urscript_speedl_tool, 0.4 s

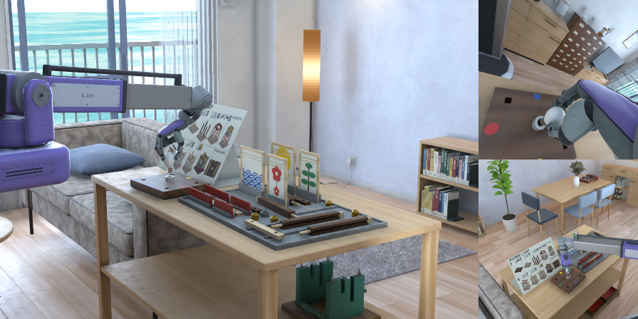R -245 499 2405, 0 100 -1, -100 0 -6, 27, tips 14 25 122, 24 67 123, 6 68 123, -8 29 65, -17 31 57. Base. Camera 1399, 0 21 98, 100 1 0

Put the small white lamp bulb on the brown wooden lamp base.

speedl(in_tool([0.004, 0.004, 0.023, 0.02, 0.00, 0.00]), a=5)
rq_move(220)
set_thumb([0.004, 0.001, -0.001])
set_index([0.001, -0.003, -0.001])
set_middle([0.000, 0.000, 0.000])
set_ring([0.000, 0.000, 0.000])
set_little([0.000, 0.000, 0.000])
set_base([0.000, 0.000, 0.000])
